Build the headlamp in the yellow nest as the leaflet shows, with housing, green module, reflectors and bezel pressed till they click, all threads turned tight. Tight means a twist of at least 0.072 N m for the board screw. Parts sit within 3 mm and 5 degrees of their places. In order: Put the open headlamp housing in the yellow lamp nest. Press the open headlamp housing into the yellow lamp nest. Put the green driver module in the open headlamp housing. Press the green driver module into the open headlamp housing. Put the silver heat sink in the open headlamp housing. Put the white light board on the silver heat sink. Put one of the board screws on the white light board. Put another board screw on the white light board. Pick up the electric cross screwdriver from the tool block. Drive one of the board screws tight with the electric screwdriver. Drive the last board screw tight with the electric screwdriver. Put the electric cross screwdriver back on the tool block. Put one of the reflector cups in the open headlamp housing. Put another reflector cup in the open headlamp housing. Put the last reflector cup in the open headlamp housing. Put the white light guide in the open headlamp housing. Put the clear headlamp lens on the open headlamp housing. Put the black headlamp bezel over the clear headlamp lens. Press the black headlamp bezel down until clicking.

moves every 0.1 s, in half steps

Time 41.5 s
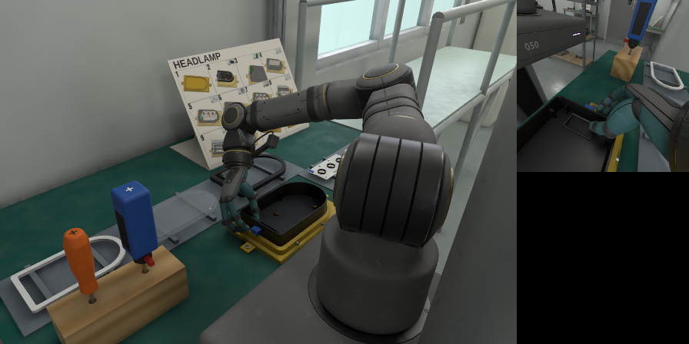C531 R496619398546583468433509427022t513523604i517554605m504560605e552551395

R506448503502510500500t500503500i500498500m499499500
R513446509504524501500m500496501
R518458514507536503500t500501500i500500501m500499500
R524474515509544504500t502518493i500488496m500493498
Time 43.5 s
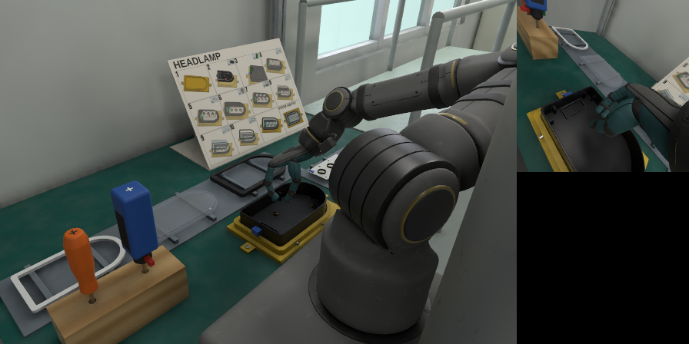C531 R513610408493595469409507540014t512526604i517552605m504553605e588532362

R524508513511548504500
R522512512511546504500
R518522510509538504500
R513532507506528501500
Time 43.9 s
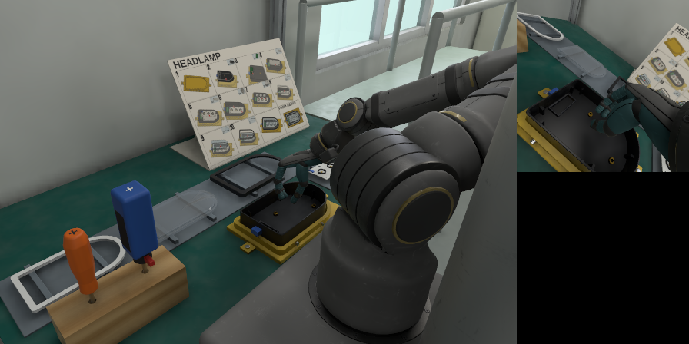C531 R516612410485596477420502560014t512526604i517552605m504553605e589527356

R507538505504518501500
R504538503
R502530502
hold
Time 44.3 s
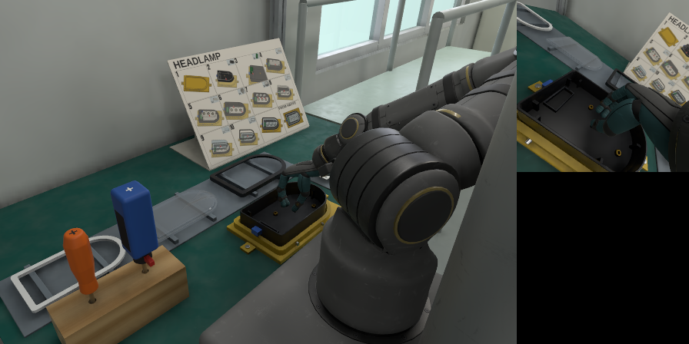C531 R517618411482597481427500568014t512526604i517552605m504553605e588527357

hold
R498502500
hold
hold
R498502500
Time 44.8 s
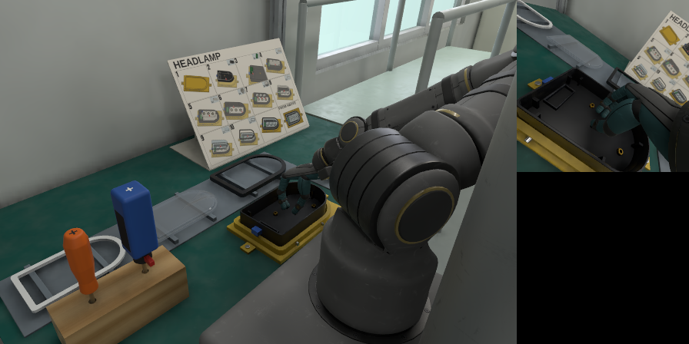C531 R517619411482597481427500568014t512526604i517552605m504553605e588527358

R498506502
R498510502
R498512502
R500512500
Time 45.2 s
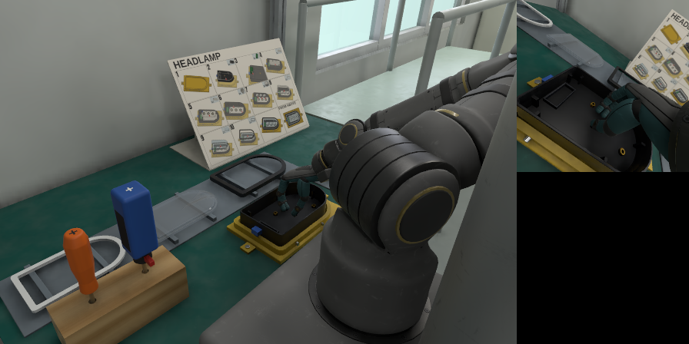C531 R517620411482597481427500568014t512526604i517552605m504553605e588528359

R500512500
R500512498
R500514498
R500518498
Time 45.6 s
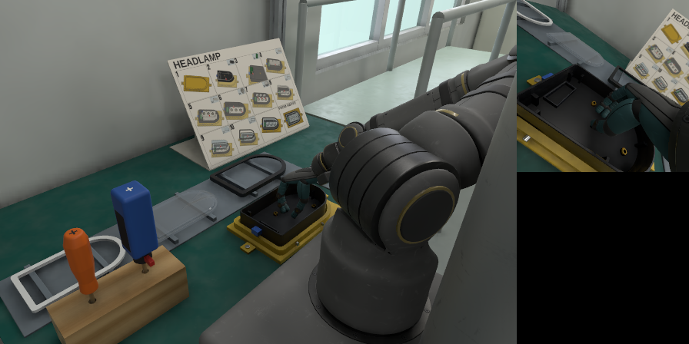C531 R517621411482597481427500568014t512526604i517552605m504553604e588528359

R500520498
R500522498
R501526496t501504499i500498499m500502501
R501526496t501511497i500494498m500500501
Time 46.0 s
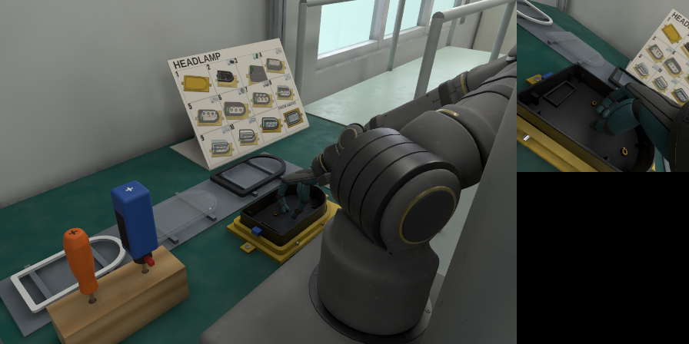C531 R517622411482597482427499568013t513527604i517551604m504553603e588529360

R498500502500500500500t502518494i500489496m500497500
R498500502498500500500t503524490i500487495m500494499
Rt502518492
Rm500496500
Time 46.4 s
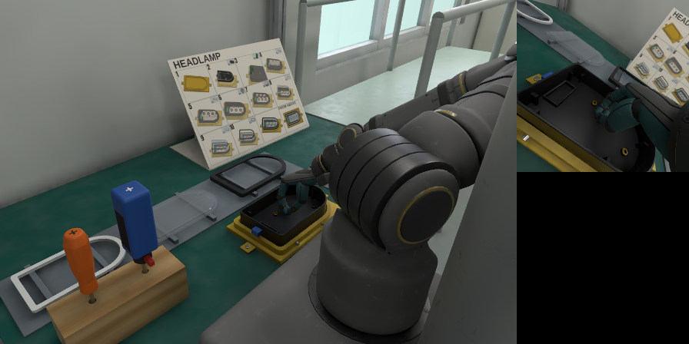C531 R517622411483597482427500568000t513540599i518545603m504549602e588529360

Rm500497500
hold
Rt500485505i499508502m499506503
R500488500m499506503
R500474500i500506502m499506503
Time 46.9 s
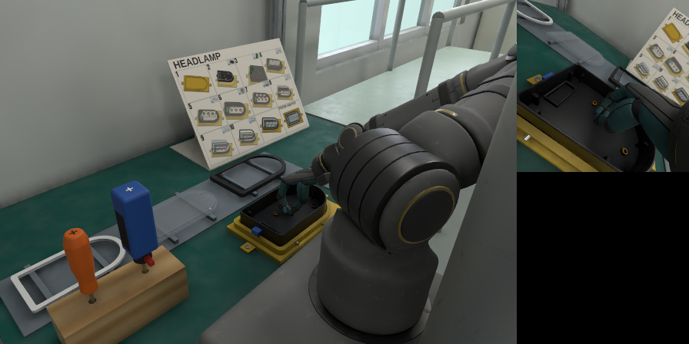C531 R517622411482597481427500568006t513532603i518550604m504550604e588528359

R500458500i500503501m500505502
R498446500m500501501
R498444500
R498452500
